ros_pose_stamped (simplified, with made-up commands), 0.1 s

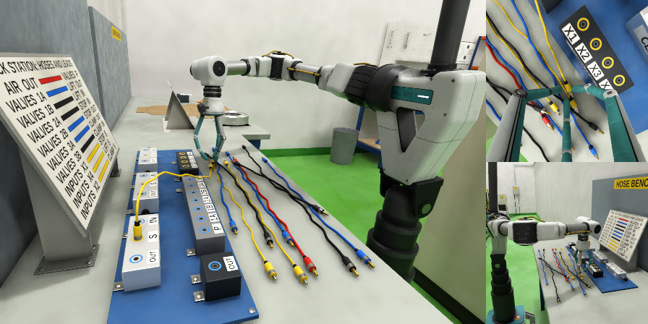R 516 -342 42, 1 12 -99, 42 -90 -10, 23, tips 0 -18 199, 16 9 200, -16 8 199. Base. Camera 682 523 354, -29 -89 -35, -96 29 6
pose: {position: {x: 0.5159, y: -0.3416, z: 0.0421}, orientation: {x: -0.975, y: -0.213, z: -0.016, w: 0.056}}
gripper: {position: 0.0235}
thumb: {thumb_x: 0.0000, thumb_y: -0.0178, thumb_z: 0.1993}
index: {index_x: 0.0165, index_y: 0.0087, index_z: 0.1998}
middle: {middle_x: -0.0158, middle_y: 0.0084, middle_z: 0.1990}
base: {forward: 0.0000, left: 0.0000, turn_left: 0.000}

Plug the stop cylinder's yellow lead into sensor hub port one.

pose: {position: {x: 0.5218, y: -0.3528, z: 0.0415}, orientation: {x: -0.962, y: -0.191, z: -0.060, w: 0.186}}
gripper: {position: 0.0236}
thumb: {thumb_x: 0.0000, thumb_y: -0.0177, thumb_z: 0.1984}
index: {index_x: 0.0170, index_y: 0.0083, index_z: 0.1995}
middle: {middle_x: -0.0154, middle_y: 0.0080, middle_z: 0.1991}
base: {forward: 0.0000, left: 0.0001, turn_left: 0.001}
